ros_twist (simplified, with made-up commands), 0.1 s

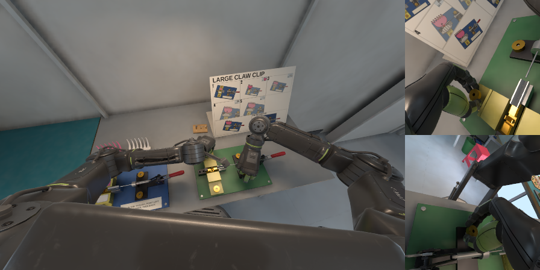R 295 -167 43, -2 0 -100, -98 18 2, 16, tips 15 29 124, 24 57 125, 6 64 125, -10 43 56, -22 42 51. L 375 3 41, 1 0 -100, -95 31 -1, 18, tips 16 -30 124, 24 -63 126, 5 -64 125, -10 -43 56, -22 -41 51. Base. Head 5 56. Camera 93 6 612, 56 5 -83, 9 -100 0

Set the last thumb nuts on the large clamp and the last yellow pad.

right_twist: {linear: {x: 0.001, y: 0.000, z: 0.010}, angular: {x: 0.00, y: 0.00, z: 0.00}}
right_gripper: {position: 0.001}
right_thumb: {thumb_x: 0.000, thumb_y: 0.000, thumb_z: 0.000}
right_index: {index_x: 0.000, index_y: 0.000, index_z: 0.000}
right_middle: {middle_x: 0.000, middle_y: 0.000, middle_z: 0.000}
right_ring: {ring_x: 0.000, ring_y: 0.000, ring_z: 0.000}
right_little: {little_x: 0.000, little_y: 0.000, little_z: 0.000}
left_twist: {linear: {x: 0.000, y: 0.000, z: 0.000}, angular: {x: 0.00, y: 0.00, z: 0.00}}
left_gripper: {position: 0.004}
left_thumb: {thumb_x: 0.000, thumb_y: 0.000, thumb_z: 0.000}
left_index: {index_x: 0.000, index_y: 0.000, index_z: 0.000}
left_middle: {middle_x: 0.000, middle_y: 0.000, middle_z: 0.000}
left_ring: {ring_x: 0.000, ring_y: 0.000, ring_z: 0.000}
left_little: {little_x: 0.000, little_y: 0.000, little_z: 0.000}
cmd_vel: {linear: {x: 0.000, y: 0.000}, angular: {z: 0.00}}
head: {pan: 0.00, tilt: 0.00}
